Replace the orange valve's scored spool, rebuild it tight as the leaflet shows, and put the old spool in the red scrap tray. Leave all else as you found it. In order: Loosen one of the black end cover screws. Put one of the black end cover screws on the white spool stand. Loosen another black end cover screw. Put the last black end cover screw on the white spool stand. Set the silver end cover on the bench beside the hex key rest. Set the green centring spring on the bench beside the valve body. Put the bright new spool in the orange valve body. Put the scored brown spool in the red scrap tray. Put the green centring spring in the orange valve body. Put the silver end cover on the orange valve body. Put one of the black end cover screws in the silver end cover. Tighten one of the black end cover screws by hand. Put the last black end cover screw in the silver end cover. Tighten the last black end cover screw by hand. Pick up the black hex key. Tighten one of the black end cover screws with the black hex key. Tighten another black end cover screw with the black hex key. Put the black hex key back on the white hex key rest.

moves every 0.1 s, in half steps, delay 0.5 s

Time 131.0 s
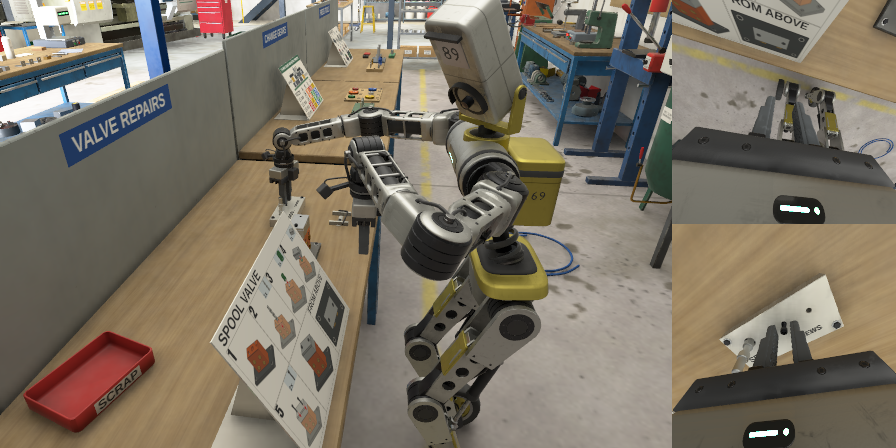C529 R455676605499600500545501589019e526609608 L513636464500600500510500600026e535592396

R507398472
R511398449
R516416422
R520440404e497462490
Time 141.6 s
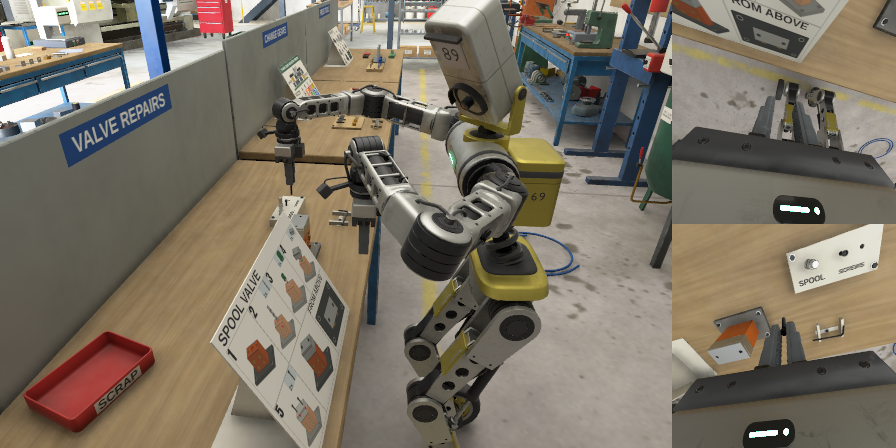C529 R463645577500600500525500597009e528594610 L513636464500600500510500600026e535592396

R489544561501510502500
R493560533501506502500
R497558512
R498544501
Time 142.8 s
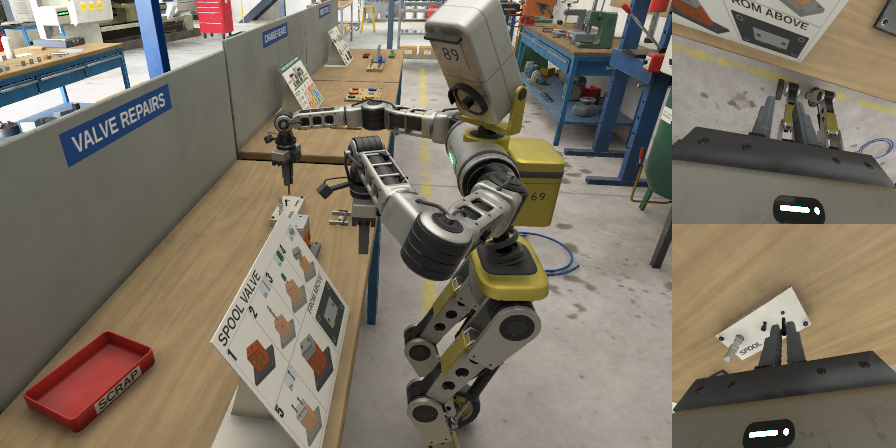C529 R457664615500600500546500589009e529604611 L513636464500600500510500600026e535592396

R500526500500500500500
R500536500
R500542500
R499536498
R500522500
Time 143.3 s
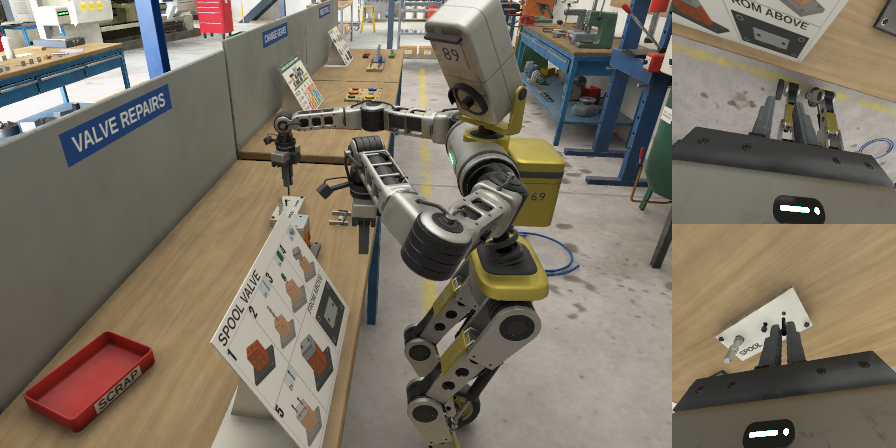C529 R456667615501600500545500589009e528605610 L513636464500600500510500600026e535592396

hold
hold
R500500500
hold
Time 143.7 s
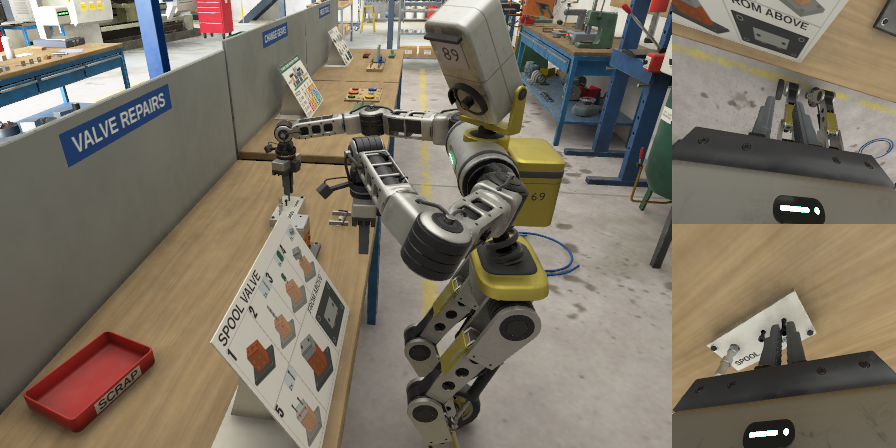C529 R456675615501600500545500589009e527609609 L513636464500600500510500600026e535592396

R500500500500500500511
hold
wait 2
R500496500
R500480500
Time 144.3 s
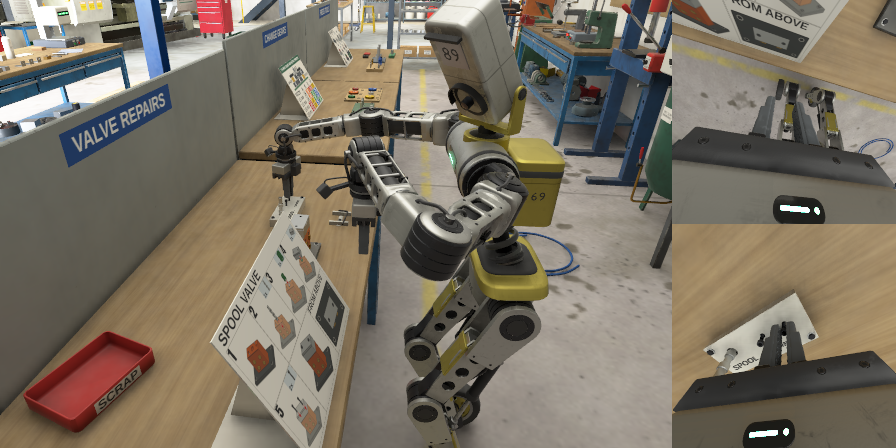C529 R456676615501600500545500589009e527610609 L513636464500600500510500600026e535592396

R500456500
R501424492
R504400479500498500540
R509398453500494500540
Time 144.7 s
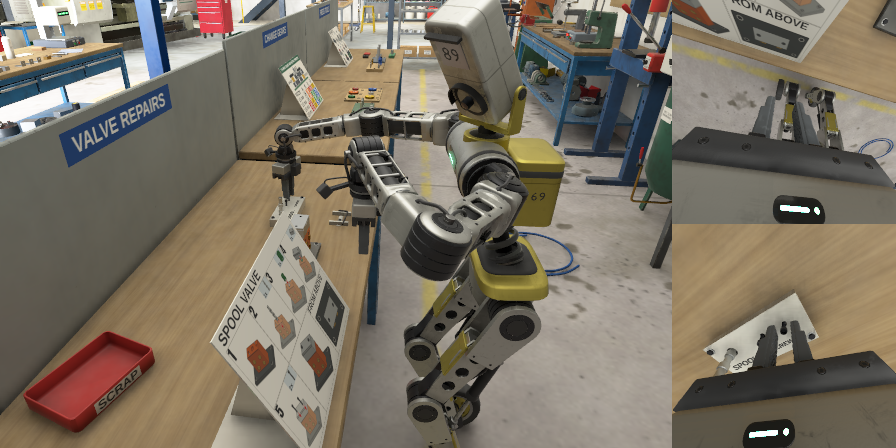C529 R456676615501600500545500589020e527610609 L513636464500600500510500600026e535592396

R515410428500492500540e510452510
R518436405499490498538e506460501
R523462392499488498500
R524484383499486498500
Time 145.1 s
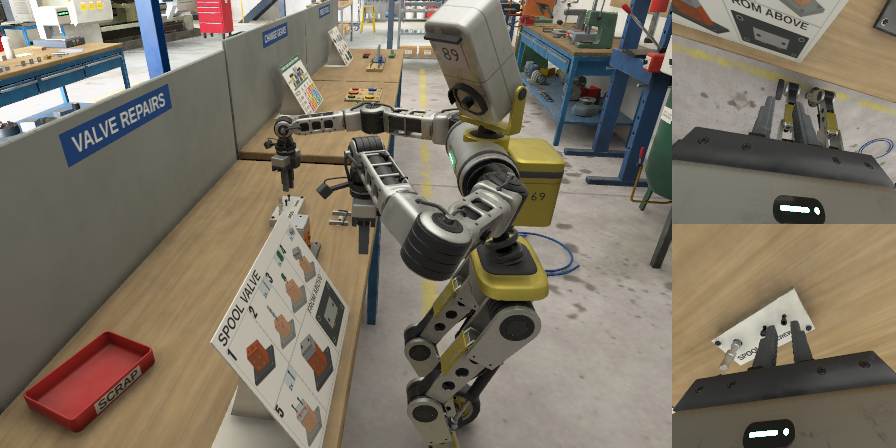C529 R457664614500600500545500589020e529602612 L513636464500600500510500600026e535592396

R525494381500486500500
R523498379500486500500
R523500379498486501500
R523500379497488500500
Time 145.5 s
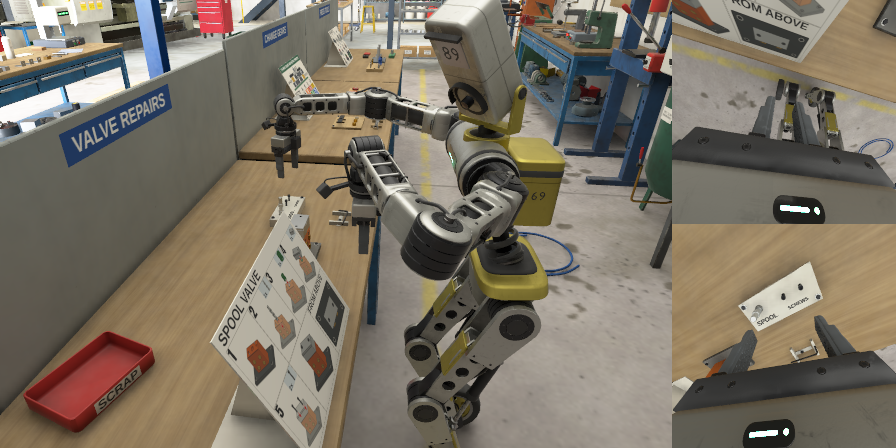C529 R460647597500600500539500592096e530594612 L513636464500600500510500600026e535592396

R525500381499488498500
R524500383500486500500
R522502390498488501500
R518512411498490501500
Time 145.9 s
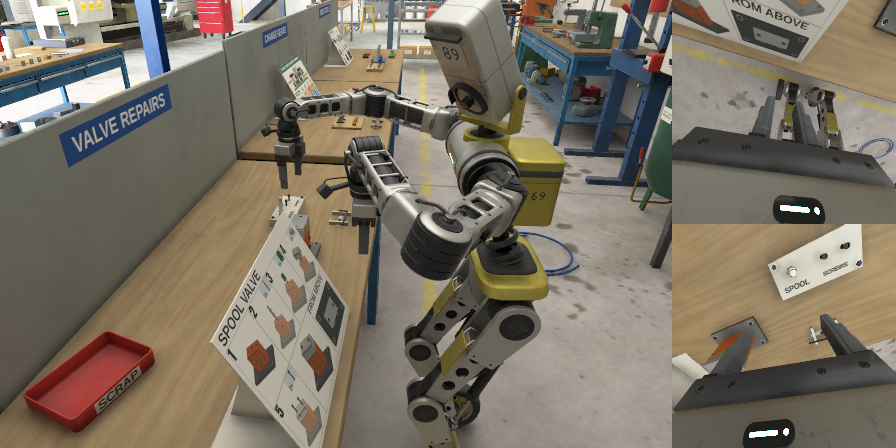C529 R465645571500600501529499596096e526593607 L513636464500600500510500600026e535592396

R513524435500492500500e486500458
R508532464e491506474
R502530486
R500520497
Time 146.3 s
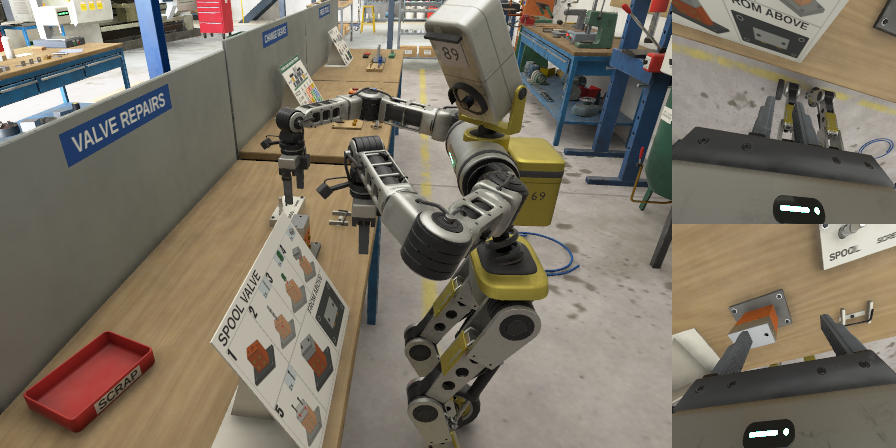C529 R469645545500600500520500598096e520593595 L513636464500600500510500600026e535592396

hold
hold
hold
R497506502500500500496
